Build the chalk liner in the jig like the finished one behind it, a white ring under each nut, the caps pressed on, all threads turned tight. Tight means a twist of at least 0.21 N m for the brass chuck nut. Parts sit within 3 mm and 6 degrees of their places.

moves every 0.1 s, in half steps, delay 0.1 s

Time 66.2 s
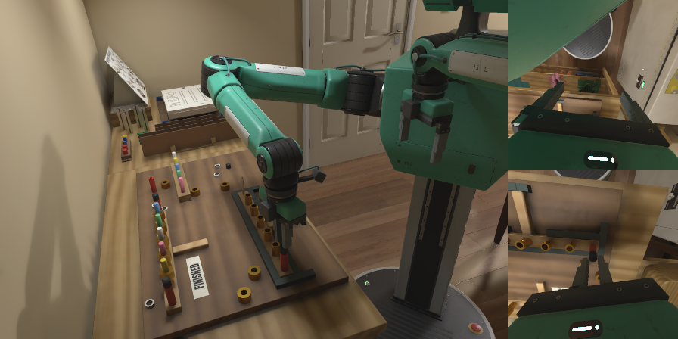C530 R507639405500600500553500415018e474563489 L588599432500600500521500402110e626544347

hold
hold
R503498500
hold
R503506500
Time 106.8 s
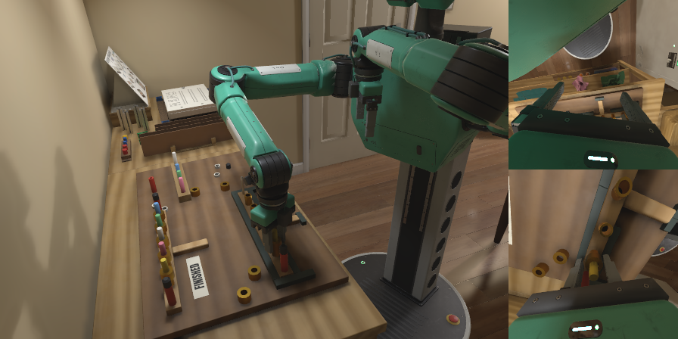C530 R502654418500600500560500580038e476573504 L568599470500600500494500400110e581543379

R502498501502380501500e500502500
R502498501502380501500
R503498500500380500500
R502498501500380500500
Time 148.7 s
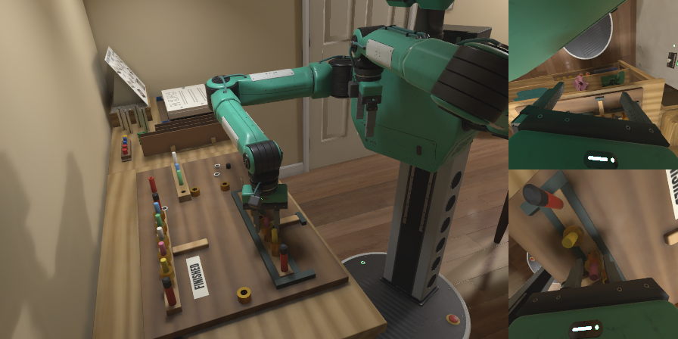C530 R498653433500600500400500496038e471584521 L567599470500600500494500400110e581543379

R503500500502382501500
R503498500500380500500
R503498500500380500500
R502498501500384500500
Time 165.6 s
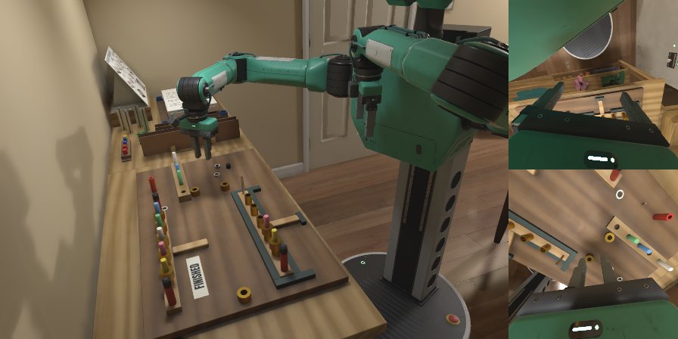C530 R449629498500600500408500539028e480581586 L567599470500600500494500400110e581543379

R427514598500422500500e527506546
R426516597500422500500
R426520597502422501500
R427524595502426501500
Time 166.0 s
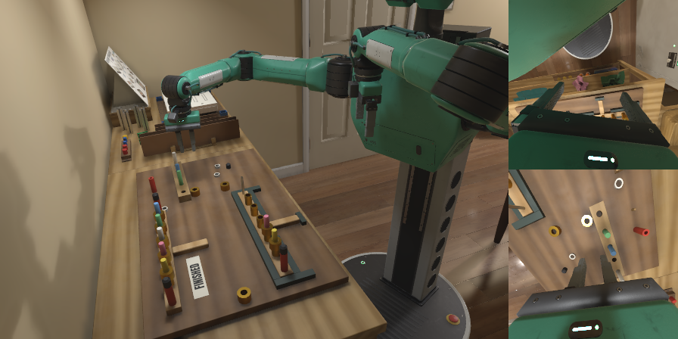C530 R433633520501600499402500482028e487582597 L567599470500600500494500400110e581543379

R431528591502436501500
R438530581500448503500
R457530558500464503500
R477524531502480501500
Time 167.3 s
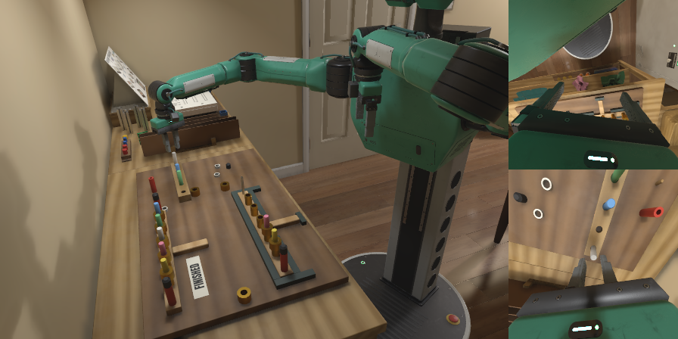C530 R414643545500600500428500431028e490584601 L567599470500600500494500400110e581543379

hold
hold
R501512498500498500500
R503528497500494500500
R503534497500492500500
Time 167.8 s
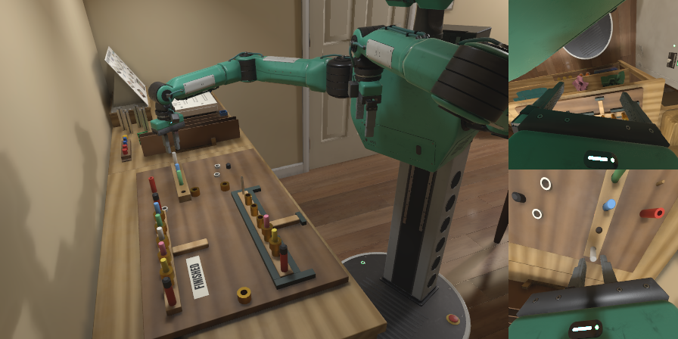C530 R414645545500600500428500430028e489584601 L567599470500600500494500400110e581543379

R503530500500492500500
R503520500500492500500
R503510500500494500482
R503502500500496500500
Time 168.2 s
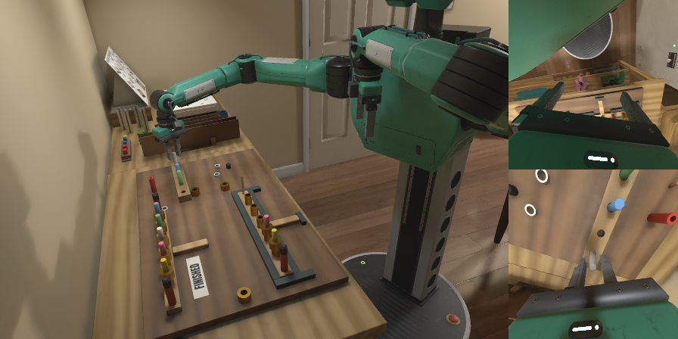C530 R414651544500600500433500426024e489586600 L567599470500600500494500400110e581543379

hold
hold
R503492500499500502496
R503468500499498502500
R503440500500494500500
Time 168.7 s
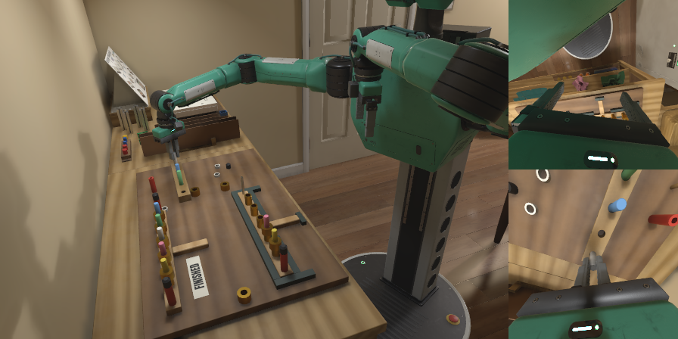C530 R414651544500600500434500425013e489586600 L567599470500600500494500400110e581543379

R508420496500490500500e498480496 Le498502499
R513412487502486501500
R537420461502478501500
R561436431500474500500
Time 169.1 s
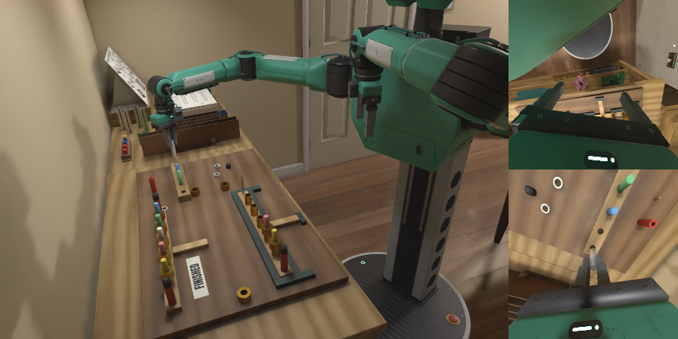C530 R415636543500600500439500421013e490582601 L567599470500600500494500400110e581543378

R575452414501472498500
R580462405501472498500
R584474401500472500500
R587480400500472500500e476492463
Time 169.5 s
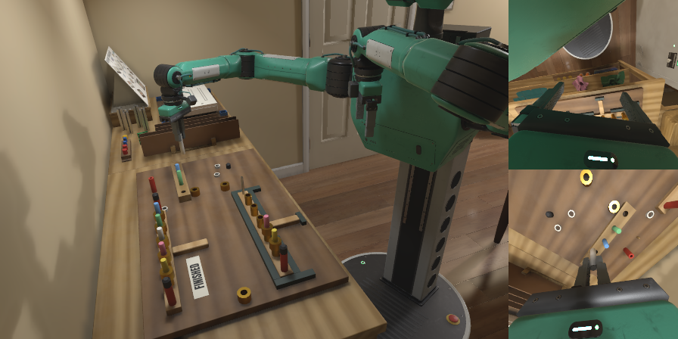C530 R429625526500600501457500410013e487581598 L567599470500600500494500400110e581543378

R585486402498472499500e475490458
R587488400498474499500e471490447
R587492400500474500500e469492441
R585494399500472500500e468488432
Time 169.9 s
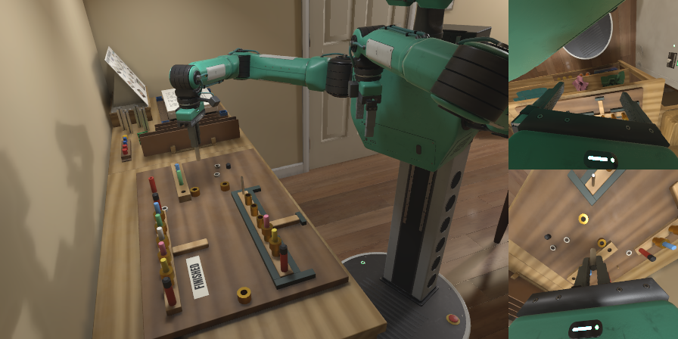C530 R447622504500600500476500403013e482579589 L567599470500600500494500400110e581543379

R585498399498472499500
R587500400498472499500
R587504400500472500500
R584508401500472500500
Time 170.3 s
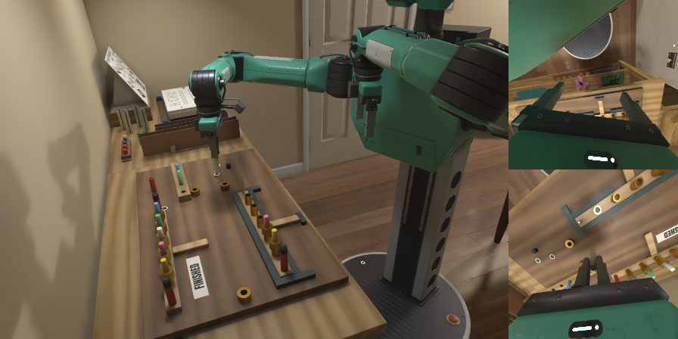C530 R465622482500600500497500400013e475577574 L567599470500600500494500400110e581543379

R584512401500472500500e478494397
R584518404500474500500e484496396
R579528410500478500500e490508396
R569536419498482499500e496514404
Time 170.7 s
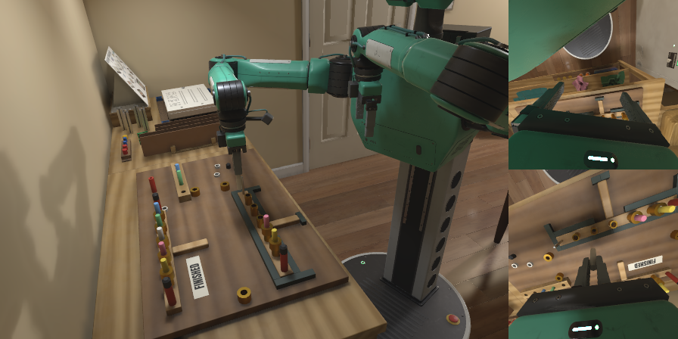C530 R482625460500600500518501402013e470576551 L567599470500600500494500400110e581543379

R547536446498488499500
R524532473500492500500
R510518490
hold
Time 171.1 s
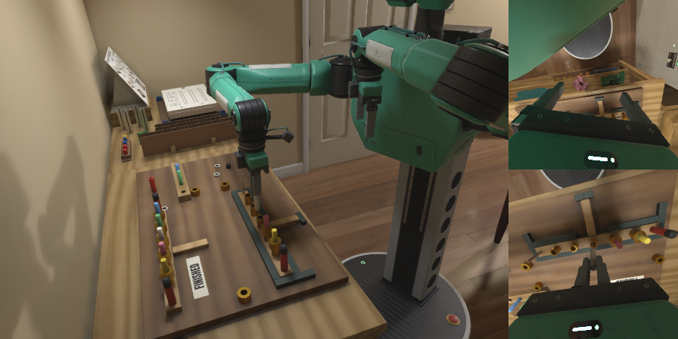C530 R493633447500600501528501404013e469579537 L567599470500600500494500400110e581543379

hold
hold
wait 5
R503498503
hold
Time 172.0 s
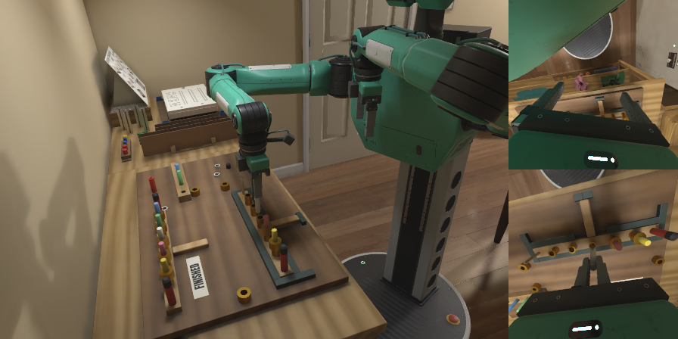C530 R493633447500600500528500404013e469579536 L567599470500600500494500400110e581543379

hold
hold
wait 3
R506510499
R507522501
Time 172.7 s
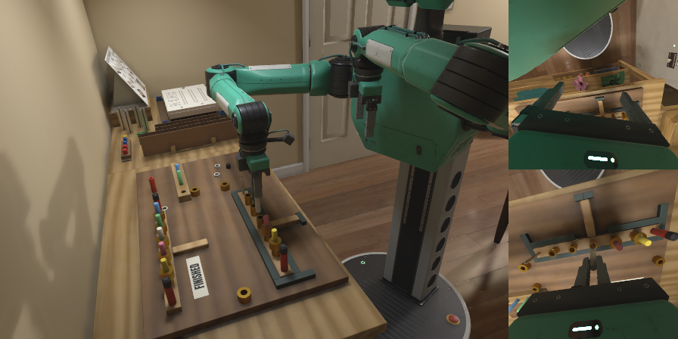C530 R493634447500600500528500404013e469579537 L567599470500600500494500400110e581543379

R507522501499500502500
R507514501
R504512501
R503514500
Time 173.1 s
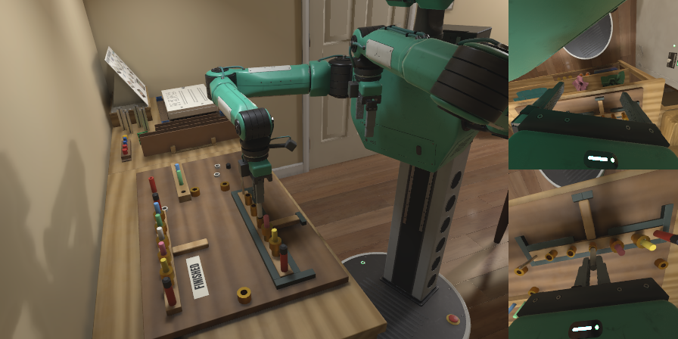C530 R494638447500600500528500404013e469581537 L567599470500600500494500400110e581543379

R503520500
R503524500
R503524500
R503522500
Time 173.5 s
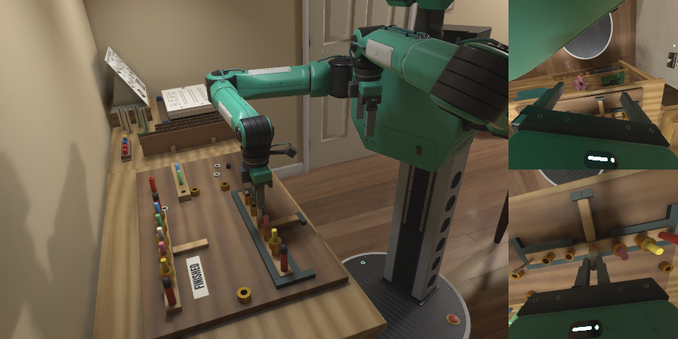C530 R494643447500600500528500404013e469584537 L567599470500600500494500400110e581543379

R503516500
R500510500
hold
R503500500
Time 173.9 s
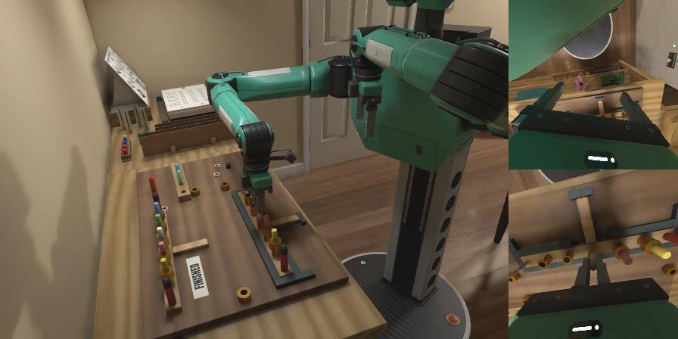C530 R494647447500600500528500404013e469586536 L567599470500600500494500400110e581543379

hold
hold
R503500500500500500510
hold
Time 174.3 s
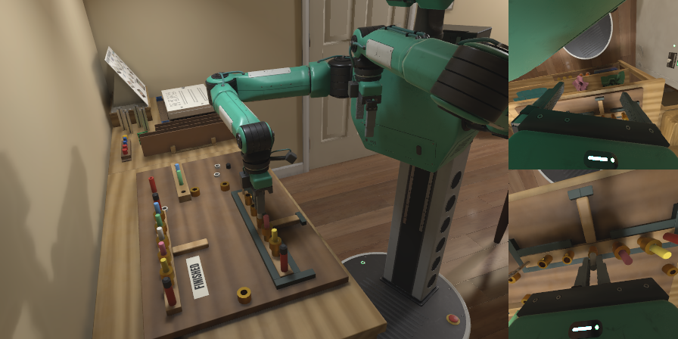C530 R494647447500600500528500404013e469586536 L567599470500600500494500400110e581543379

hold
hold
R503482500500502500500
R503456500500504500500
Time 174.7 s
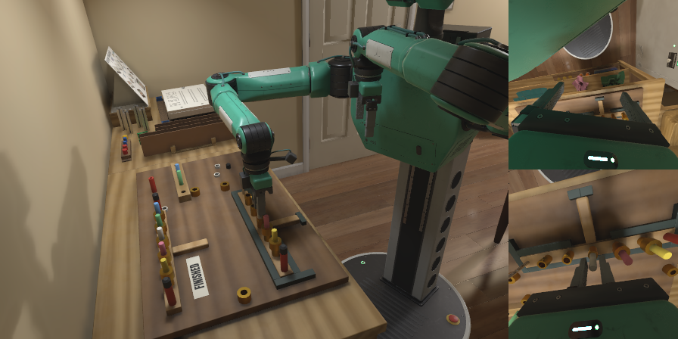C530 R494647447500600500528500404023e469586536 L567599470500600500494500400110e581543379

R492434506500510500500
R473424514500518500500
R443430526500526500506
R416444537500534500500e501476552
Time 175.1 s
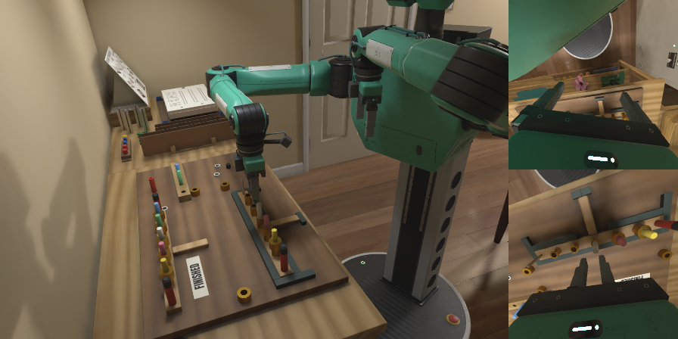C530 R489633449500600500518500402023e469581539 L567599470500600500494500400110e581543379

R396460544500540500506e503480557
R391472548500540500500
R388482548500540500500
R387490547500540500500
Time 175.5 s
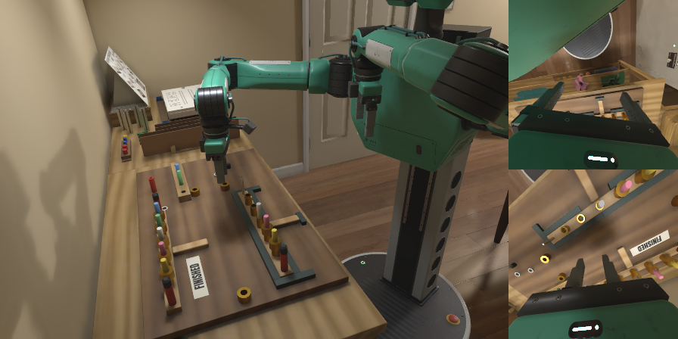C530 R466625459500600500489500401035e470577551 L567599470500600500494500400110e581543379

R387496547500538500500
R389502546500538503500
R389508546500540503500
R389516546500540500500e500504503
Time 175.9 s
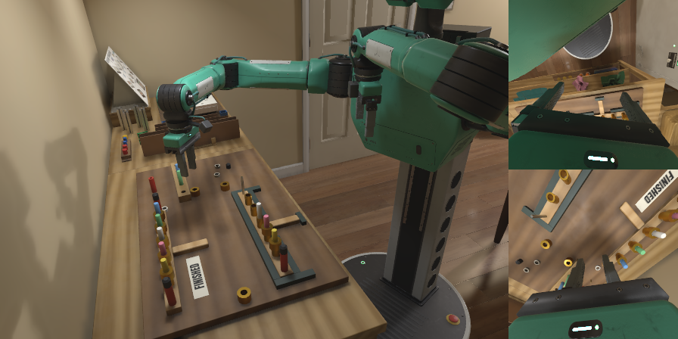C530 R441625470500600500460500408035e471578558 L567599470500600500494500400110e581543379

R395528543500540500500e499504494
R403542539500540503500
R428558529500540503500
R462574515500538503500
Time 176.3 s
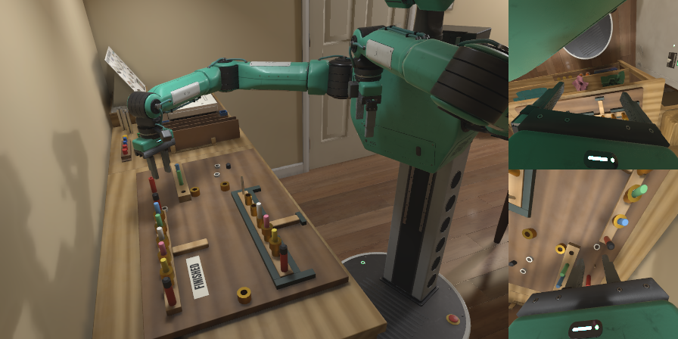C530 R419633480501600500434500425035e471579558 L567599470500600500494500400110e581544379

R487590503500534503500
R498602499499530502500
R504590498500522500500
R504562498500514500500
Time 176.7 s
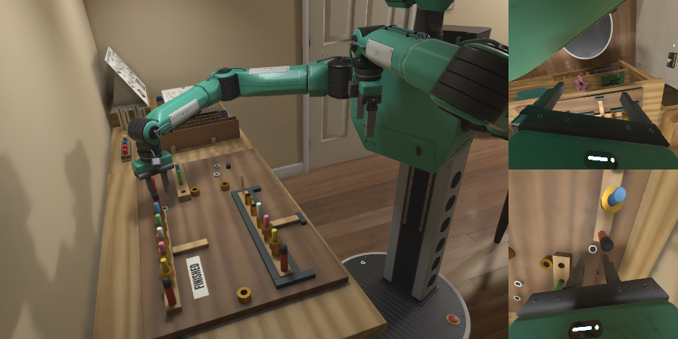C530 R416654482500600500418500443035e470587557 L567599470500600500494500400110e581544379

R504532498
R503510500499502502500
hold
hold
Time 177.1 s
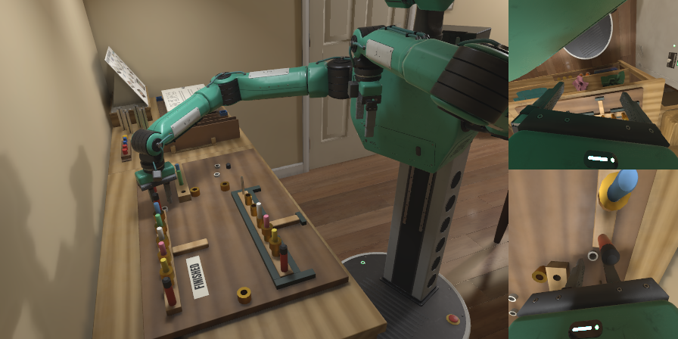C530 R416660481500600500415500447035e470591556 L567599470500600500494500400110e581544379

hold
R503506500500504500500
R503514500500506500500
R503518500502508501500
R503514500502508501500
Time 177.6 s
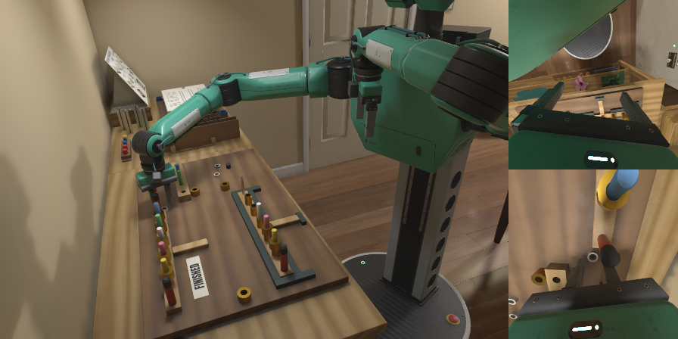C530 R416662481500600500414500449035e470592556 L567599470500600500494500400110e581544379

R504510498500508500500
R503504500500508500482
R503500500
hold
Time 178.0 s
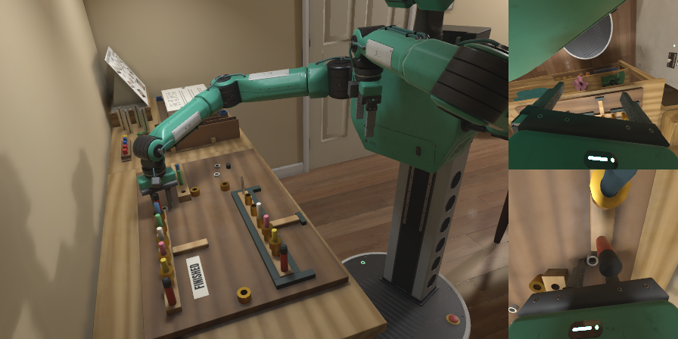C530 R416665481500600500411500454022e470593555 L567599470500600500494500400110e581544379

hold
R503492500
R504468501500494500495
R504438501500488500500
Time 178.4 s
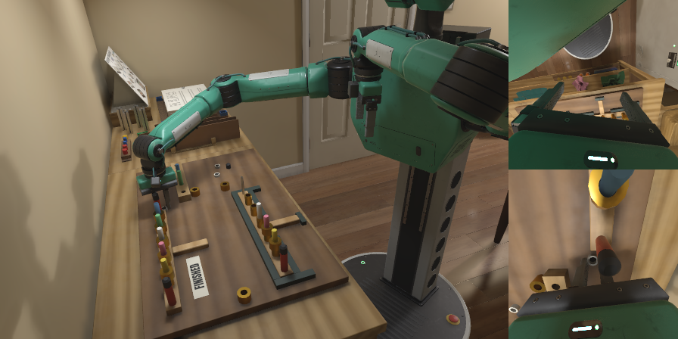C530 R416664481500600500411500454020e470593555 L567599470500600500494500400110e581544379

R508404499500480500500
R519384495500472500500
R546388481500460500500e500454503
R576406467500448500500
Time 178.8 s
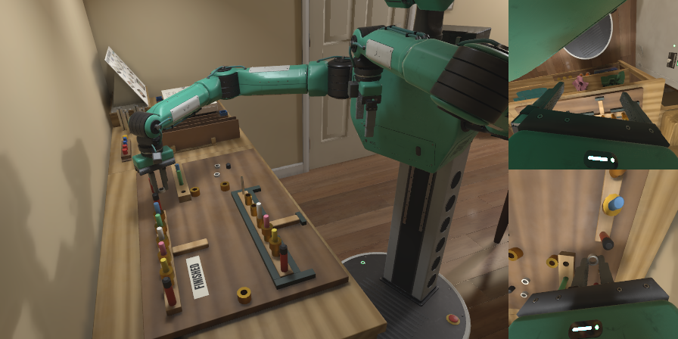C530 R418644480500600500421500439020e470586558 L567599470500600500494500400110e581544379

R600428457502444501500
R612450455503446500500
R619466450501446498500
R621478447501446498500
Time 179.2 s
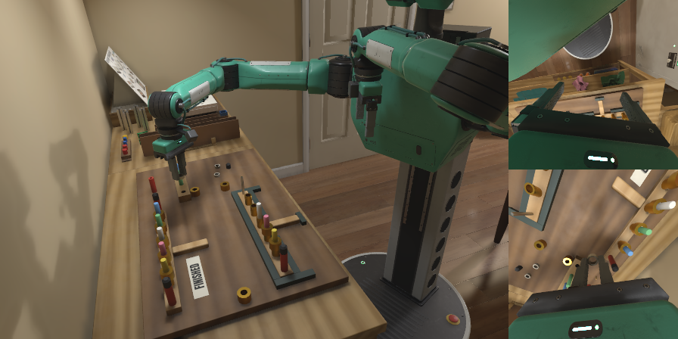C530 R439630471499600500452500412020e471579559 L567599470500600500494500400110e581543379

R622486445500444500500e495494465
R624494446500444500500e496490458
R623502448501446498500
R620508448501448498500
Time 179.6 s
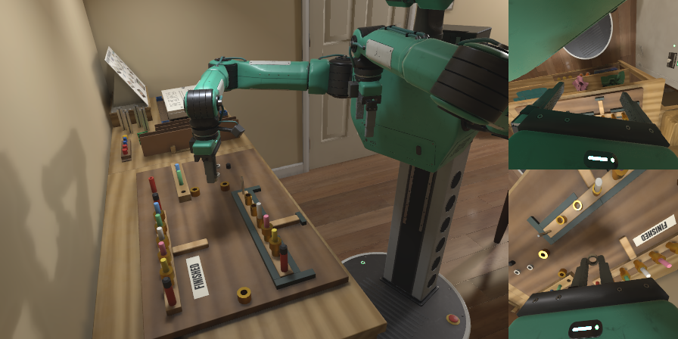C530 R465627459499600500492500400020e470577553 L567599470500600500494500400110e581543379

R616516450500454497500
R605526454498464499500
R573530467500476500500
R542526483500486500500
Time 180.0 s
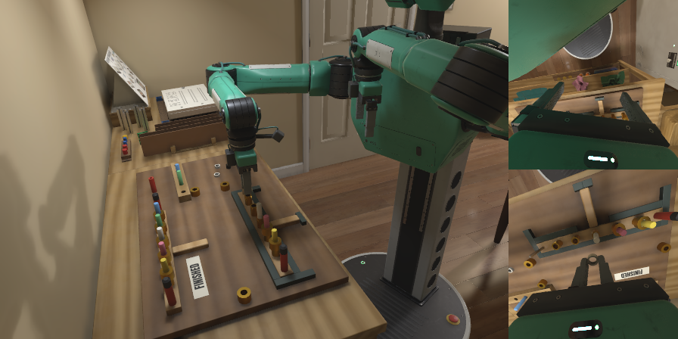C530 R488632448499600500523500403020e469579540 L567599470500600500494500400110e581544379

R518514494
R506504499
R502498501500500500500
hold
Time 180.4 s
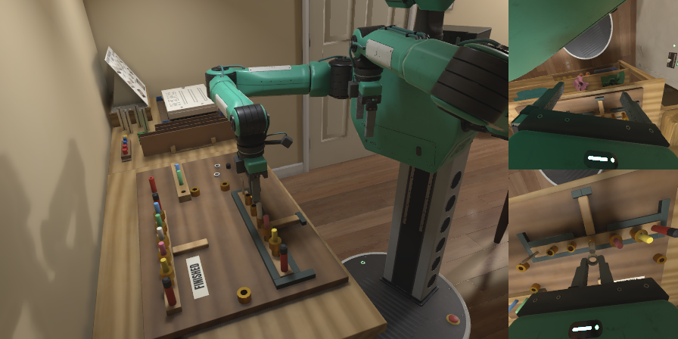C530 R491635447500600500527500404020e469580537 L567599470500600500494500400110e581544379

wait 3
R503498500
hold
hold
R507510501
R509520502
R509524502
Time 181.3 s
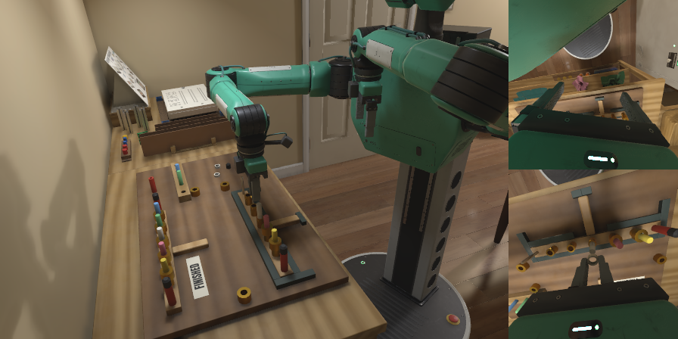C530 R491636447500600500527500404020e469581537 L567599470500600500494500400110e581544379

R506520499
R503518500
R503516500
R503524500
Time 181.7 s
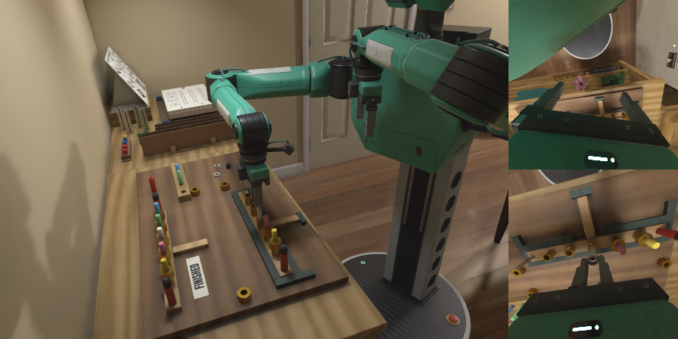C530 R492641447500600500527500404020e469583536 L567599470500600500494500400110e581544379

R503532500
R503538500e500516500
R503538500e500516500
R502530501e501512496
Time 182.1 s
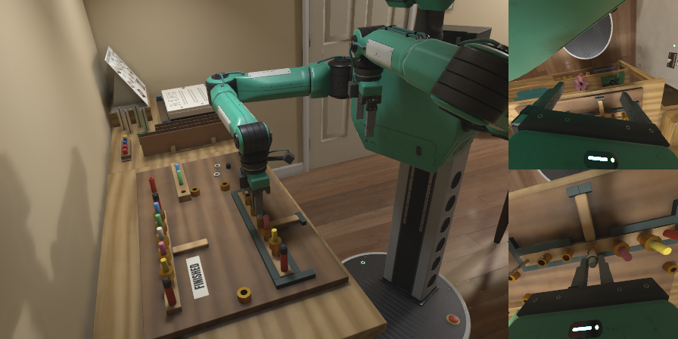C530 R492647447500600500527500404020e469586536 L567599470500600500494500400110e581543379

R503520500
R501506498
hold
hold
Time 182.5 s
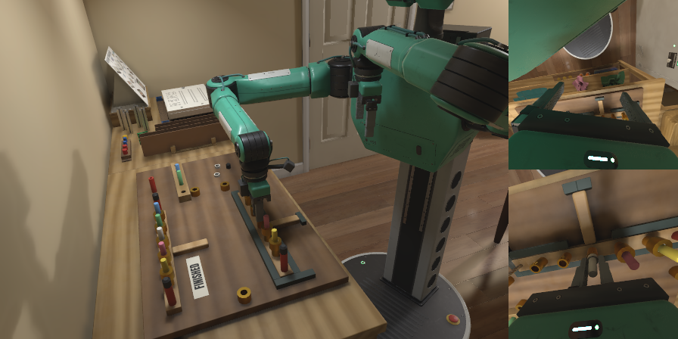C530 R492652447500600500527500404020e469588536 L567599470500600500494500400110e581543379

R503500500500500500510
hold
hold
hold
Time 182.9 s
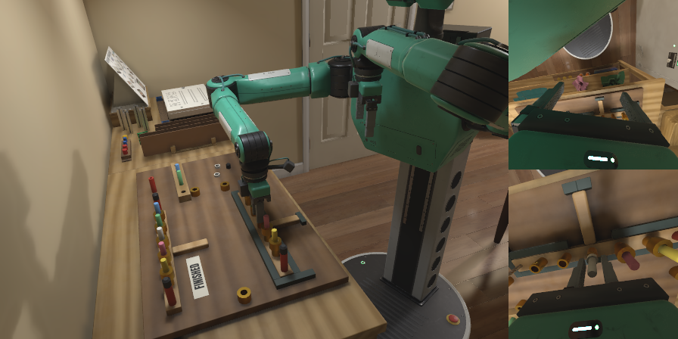C530 R492653447500600500527500404030e469588536 L567599470500600500494500400110e581543379

R503482500
R502458501500498500500
R503434497500496500500
R503418490500494500500
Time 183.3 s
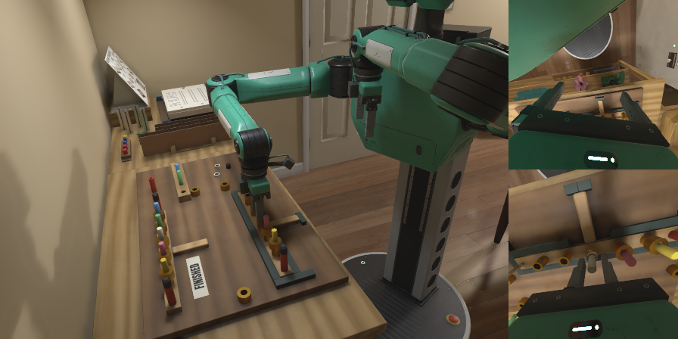C530 R492649447500600500528500404030e469587536 L567599470500600500494500400110e581543379

R498424465500490500508
R491446428500488500500
R489474400500486500508
R489496385502486501500
